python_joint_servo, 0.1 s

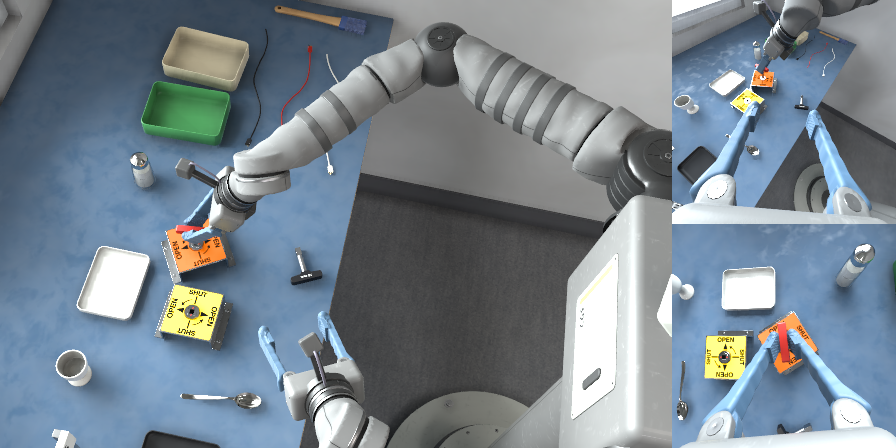R joints 85 34 -102 81 -132 61 35, 724 -185 99, 51 8 -86, 13 -99 -2, 10. L joints 82 53 -87 129 73 -45 35, 496 22 259, 42 -71 -57, -88 -47 -6, 74. Camera 425 415 1368, 4 -46 -88, -98 -18 6
right.servo_j([1.482, 0.595, -1.778, 1.414, -2.309, 1.070, 0.608])
right.gripper.move(0.010)
left.servo_j([1.428, 0.922, -1.518, 2.259, 1.275, -0.782, 0.612])
left.gripper.move(0.074)

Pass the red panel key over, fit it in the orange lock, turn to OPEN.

right.servo_j([1.467, 0.631, -1.761, 1.383, -2.139, 0.964, 0.290])
right.gripper.move(0.000)
left.servo_j([1.428, 0.922, -1.518, 2.257, 1.275, -0.783, 0.611])
